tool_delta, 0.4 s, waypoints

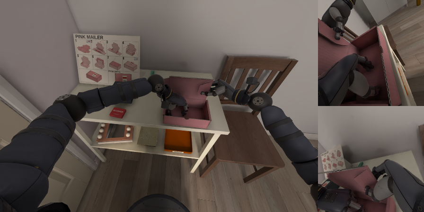R 213 383 464, -89 42 17, 14 -11 98, 8, tips 16 30 122, 22 53 124, 6 52 123, -10 40 64, -21 39 57. L 93 495 410, 0 100 0, -99 0 -17, 50, tips 15 -14 125, 24 -80 126, 6 -79 126, -10 -41 66, -21 -39 59. Base. Head 6 47. Camera 1273, 0 73 68, 100 0 0

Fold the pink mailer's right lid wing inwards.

R498502500500500500492t499505499i500492499m500491498r500500495l500501496 L500504515496501500501t500501500i500503499m500495502r500500500l500500500 B500500500 E500500
